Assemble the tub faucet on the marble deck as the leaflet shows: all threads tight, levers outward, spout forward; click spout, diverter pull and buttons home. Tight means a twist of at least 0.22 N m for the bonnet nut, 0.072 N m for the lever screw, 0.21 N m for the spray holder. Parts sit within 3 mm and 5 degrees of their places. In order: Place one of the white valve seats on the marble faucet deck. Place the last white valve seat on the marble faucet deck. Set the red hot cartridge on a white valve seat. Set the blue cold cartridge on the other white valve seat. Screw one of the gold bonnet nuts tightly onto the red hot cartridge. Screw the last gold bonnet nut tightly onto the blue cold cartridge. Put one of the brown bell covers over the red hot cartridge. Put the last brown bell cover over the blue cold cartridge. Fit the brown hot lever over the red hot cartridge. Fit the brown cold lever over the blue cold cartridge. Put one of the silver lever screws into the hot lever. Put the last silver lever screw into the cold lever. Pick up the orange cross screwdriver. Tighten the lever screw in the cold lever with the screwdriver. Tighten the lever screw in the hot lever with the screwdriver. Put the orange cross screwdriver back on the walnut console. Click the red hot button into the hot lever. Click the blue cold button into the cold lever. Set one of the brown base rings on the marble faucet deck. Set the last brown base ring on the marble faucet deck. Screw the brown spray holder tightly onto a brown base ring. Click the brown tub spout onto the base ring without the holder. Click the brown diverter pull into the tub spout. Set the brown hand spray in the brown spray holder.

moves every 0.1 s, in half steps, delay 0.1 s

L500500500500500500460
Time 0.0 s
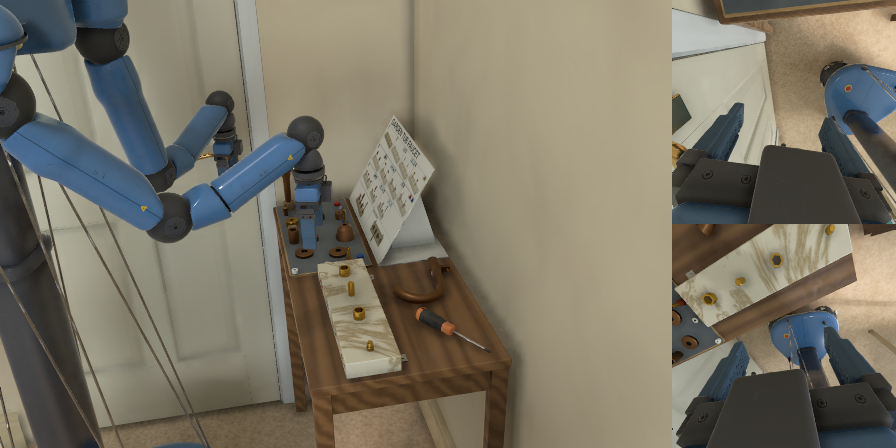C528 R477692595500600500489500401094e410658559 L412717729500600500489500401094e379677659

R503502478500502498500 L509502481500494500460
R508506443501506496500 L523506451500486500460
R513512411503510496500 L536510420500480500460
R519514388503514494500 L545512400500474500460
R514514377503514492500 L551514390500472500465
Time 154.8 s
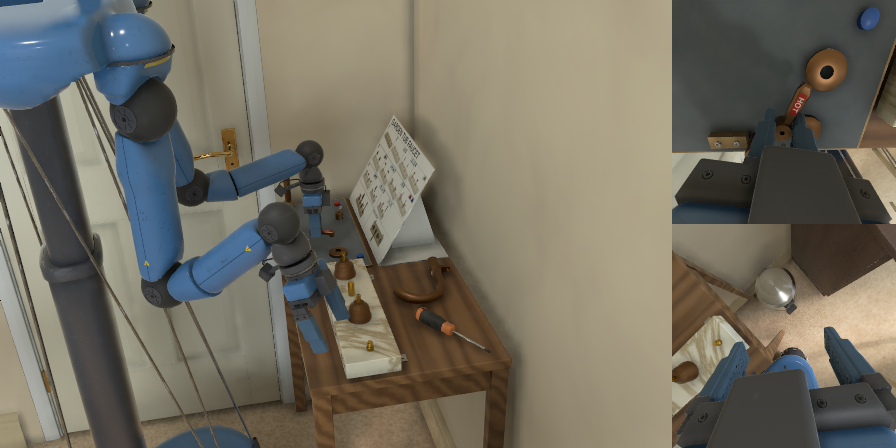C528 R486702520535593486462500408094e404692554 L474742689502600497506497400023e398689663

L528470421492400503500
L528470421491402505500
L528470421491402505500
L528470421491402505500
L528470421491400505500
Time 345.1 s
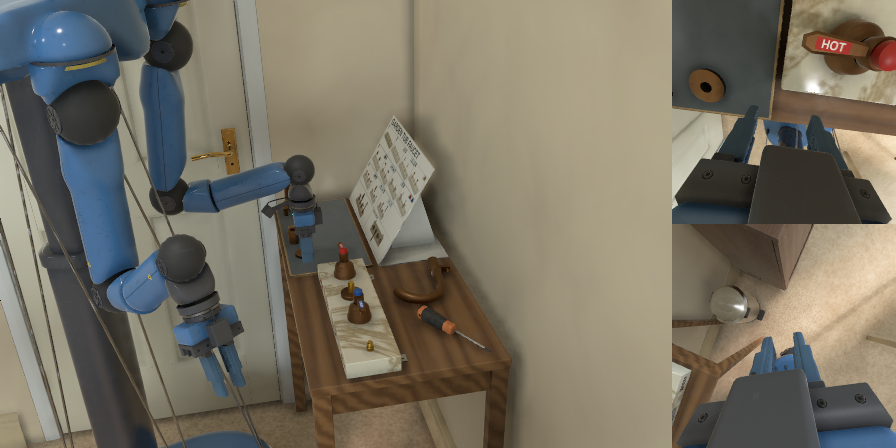C528 R445699481526593472427500432024e384688546 L468736654500600499512499401061e388687647

L486546607
L491540588
L495530564
L497518536
hold
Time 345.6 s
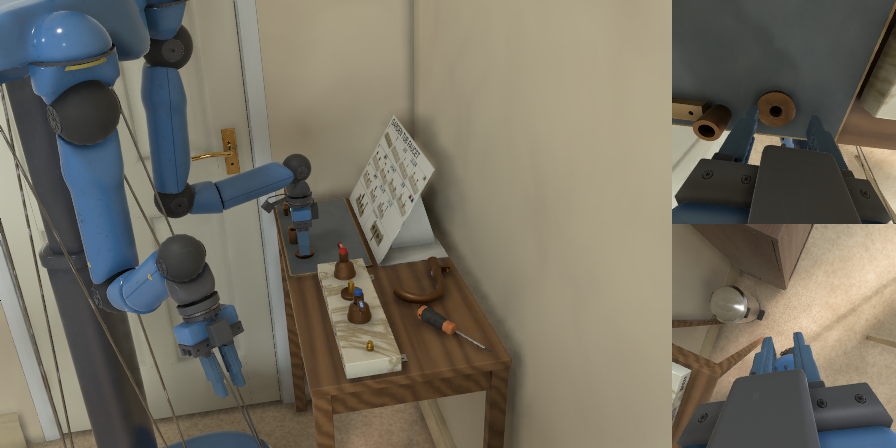C528 R445699481526593472427500432024e384688546 L464747679500600499512499401061e392688644

hold
hold
L502514500
L504528501
L502524500
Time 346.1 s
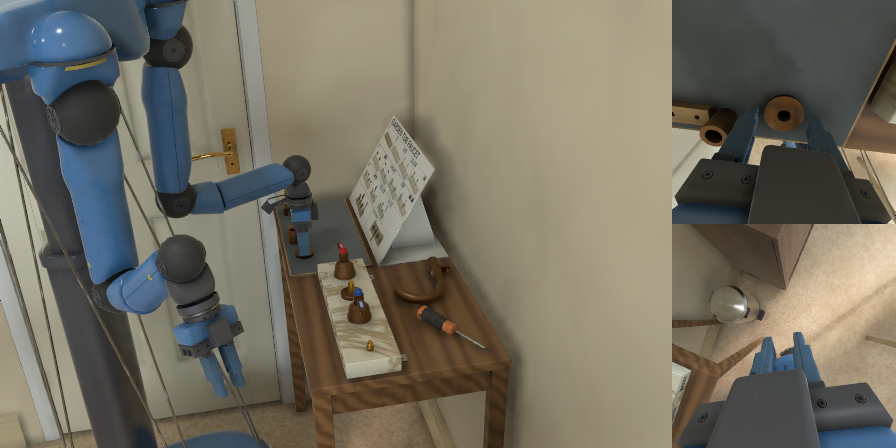C528 R444699481526593472427500432024e384688546 L464749681500600500512500401061e393688644

L502510500
L500502500
hold
L498500500500500500483
hold
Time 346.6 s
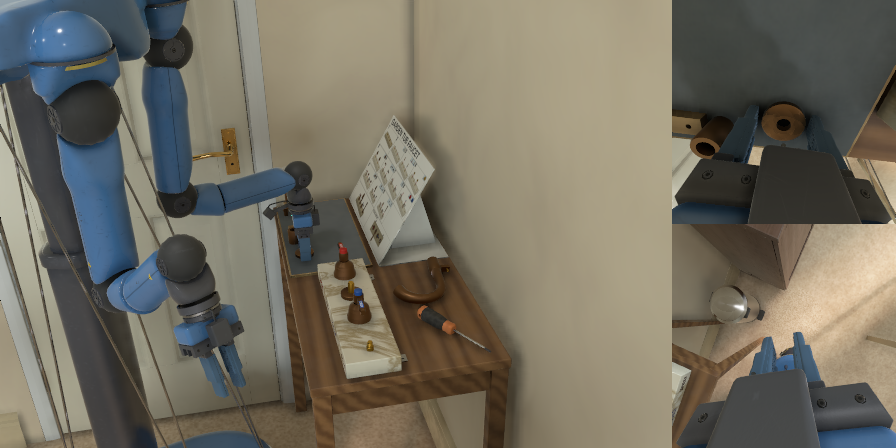C528 R445699481526593472427500432024e384688546 L465752681500600500512500401061e393688645

L500500500
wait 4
L500500500500500500492
hold
hold
L524484487
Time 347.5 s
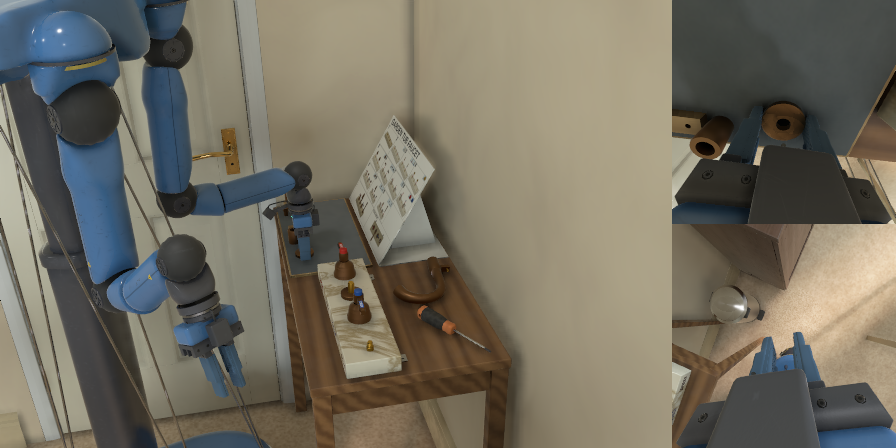C528 R445699481526593472427500432024e384688546 L464752681500600500512500401051e393688645

L552468475
L578462465500500498500
L596464455
L602466450
L603466446499500496500
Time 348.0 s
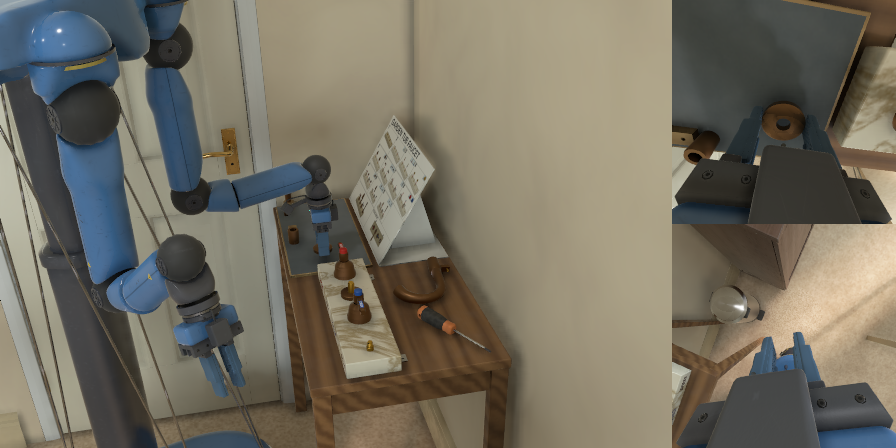C528 R444699481526593472427500432024e384688546 L480745673501600501512501401051e403688649

L596468435
L586472424501500496500
L572476412
L557484401499502496500
L542490391
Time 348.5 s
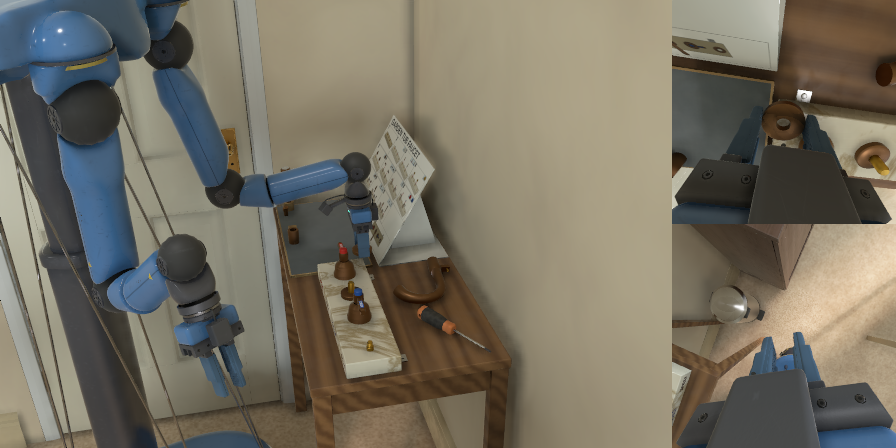C528 R445699481526593472427500432024e384688546 L505737654503600501512501401051e424685650

L529496385501500496500
L523498384
L519498384498500498500
L519498384498500498500
L519500384498500498500
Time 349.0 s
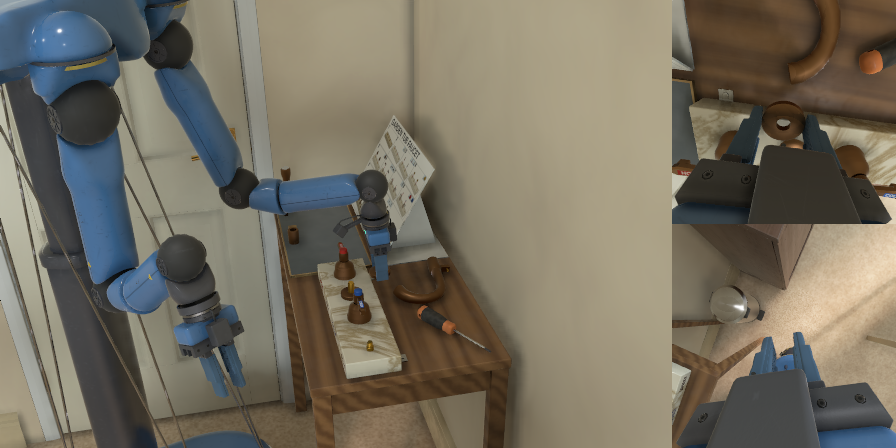C528 R445699481526593472427500432024e384688546 L514736622506600502512501401051e433682641

L519500384498500498500
L517500383499500496500
L509498382
L499498383500500498500
L484498387500500498500
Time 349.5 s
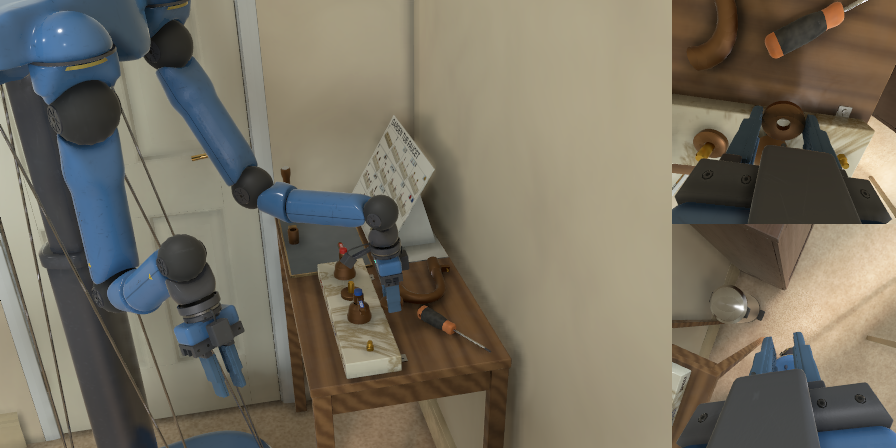C528 R445699481526593472427500432024e384688546 L518736589508600502512501401051e443675626

L469498392499500496500
L466498416
L470498443
L482500473
hold
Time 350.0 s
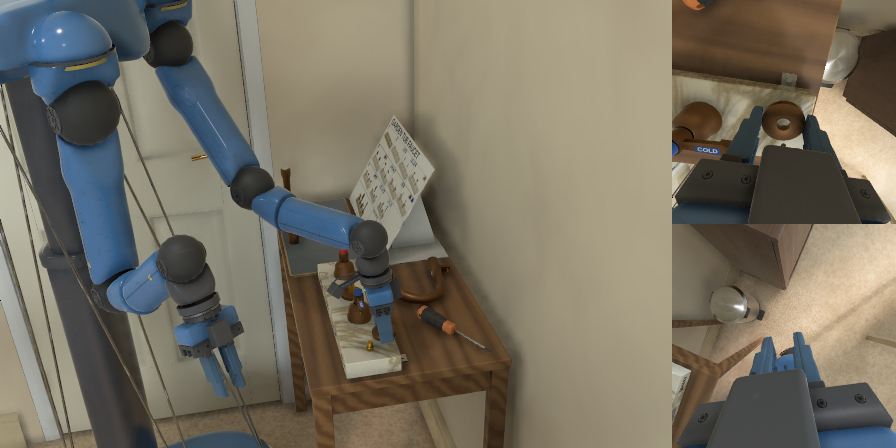C528 R445699481526593472427500432024e384688546 L511736564511599502512501401051e444670613

hold
hold
L482502499
L464506497
L466510497
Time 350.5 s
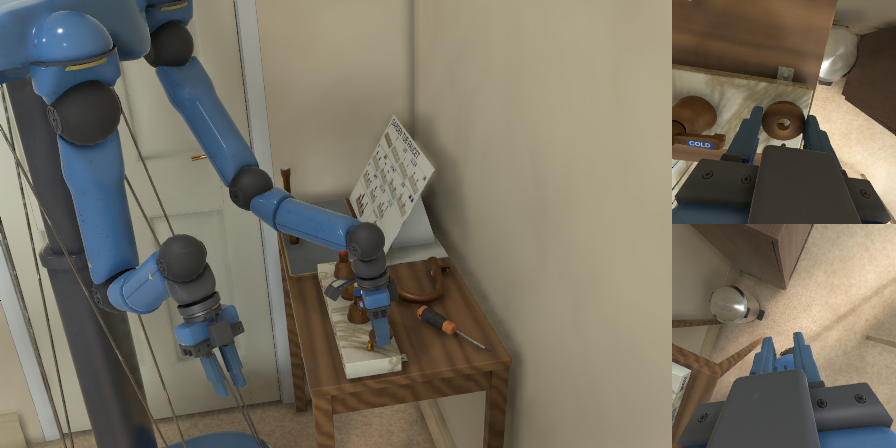C528 R445699481526593472427500432024e384688546 L509736563510599501512500401051e442670614

L478514497
L490520499
L496522499
L500514500
L500506500
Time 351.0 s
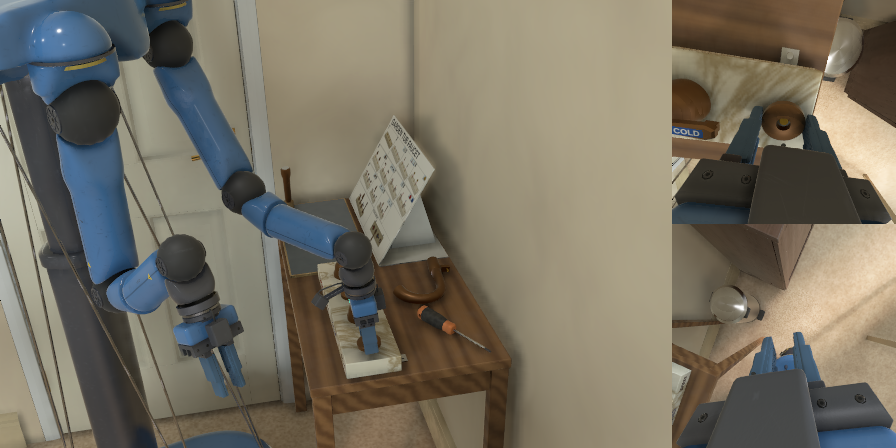C528 R445699481526593472427500432024e384688546 L504741562510599502512500401051e439673614

L500502500
L502500500
hold
L502498500
L504498501
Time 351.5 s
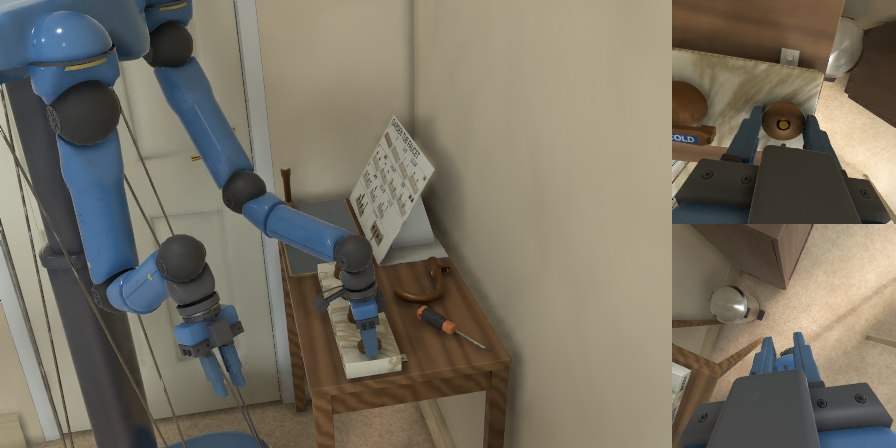C528 R444699481526593472427500432024e384688546 L504742562510599502512500401051e439672614

L502498500499500504500
L502500500499500506500
L502500500499500508500
L500500500499500508500
L500500500499500508500
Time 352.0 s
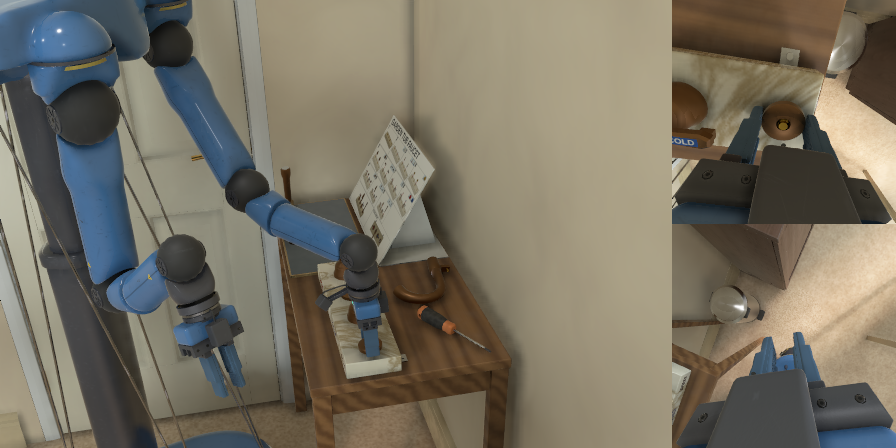C528 R444699481526593472427500432024e384688546 L504742562506600501512500401051e441671613

L498500500499500506500
L498500500499500504500
hold
L500500502
hold
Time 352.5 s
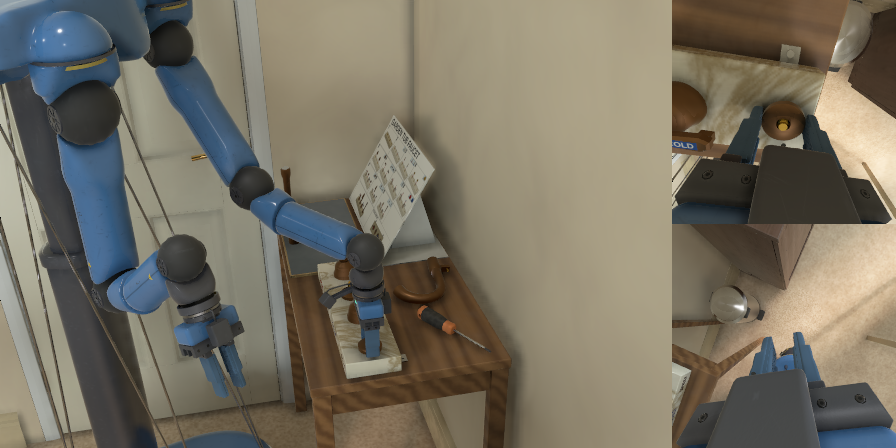C528 R445699481526593472427500432024e384688546 L504743562501600500512500401051e444669613

hold
L500504500
L500510500
hold
hold
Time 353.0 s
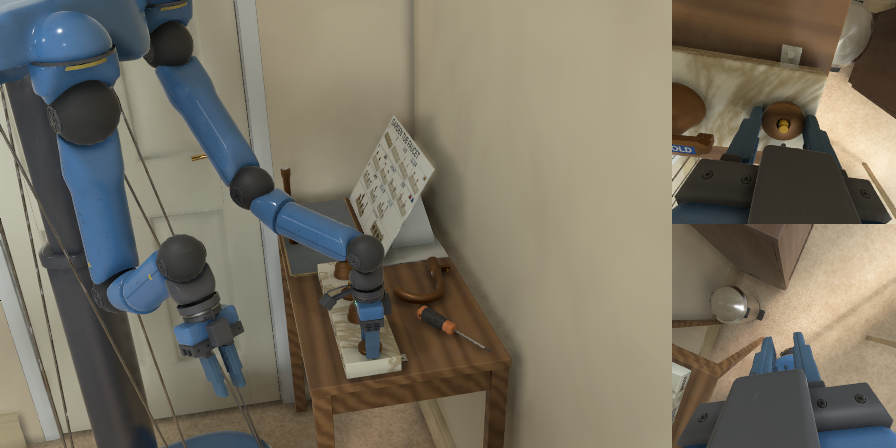C528 R445699481526593472427500432024e384688546 L504744562501600500512500401051e444669613

L500502500500500500510
hold
hold
hold
hold
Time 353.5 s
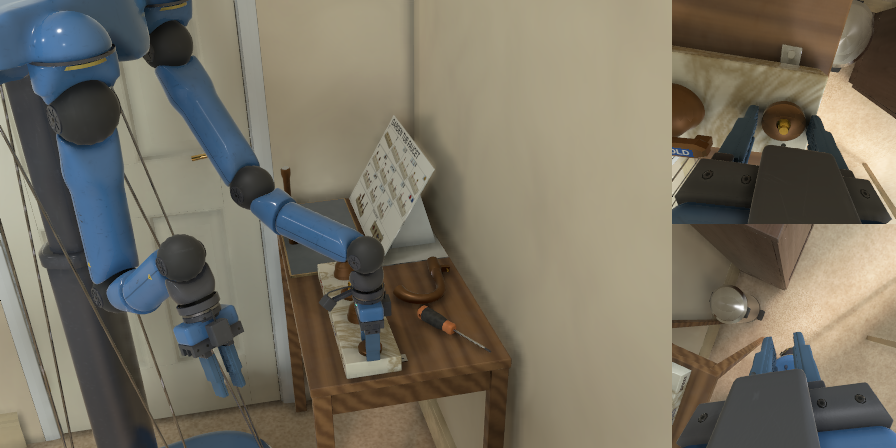C528 R445699481526593472427500432024e384688546 L504744562501600500512500401061e444669612

hold
L498492500
L498484500
L500478500
L495474503500500500479
L470480514500492502500
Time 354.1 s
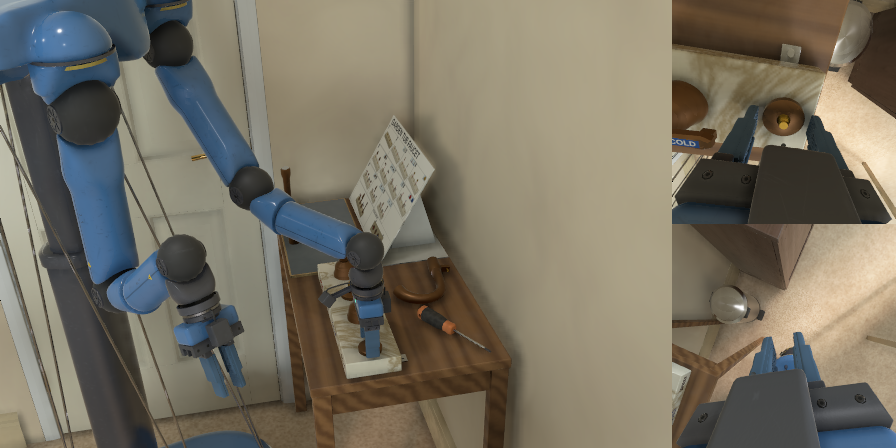C528 R445699481526593472427500432024e384688546 L504741562501600500512500401061e443670613

L439488527500482502500
L415494544500472500500
L402498562500466500500
L415500584500464500500
L436500602502464500500
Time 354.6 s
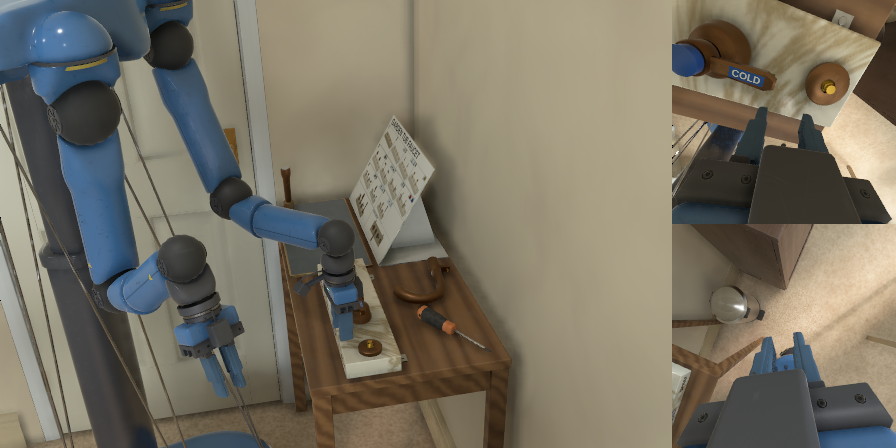C528 R445699481526593472427500432024e384688546 L487738572501600500531500405040e427681625

L459502615502464502500
L474502622500464502500
L480502622500466500500
L480502622502466500500
L480500624502466500500
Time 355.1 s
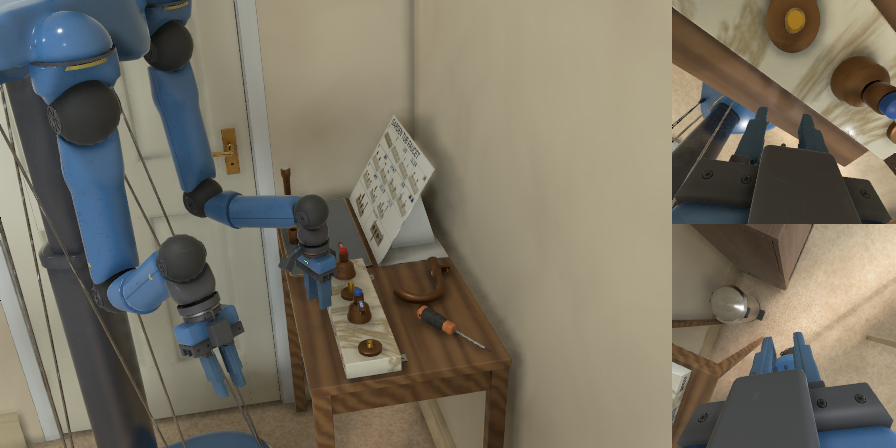C528 R445699481526593472427500432024e384688546 L476738603501600500561499420040e408688645

L480500624500466500500
L478500624500466500500
L480502622502466500500
L480502622502466500500
L478502624502466500500
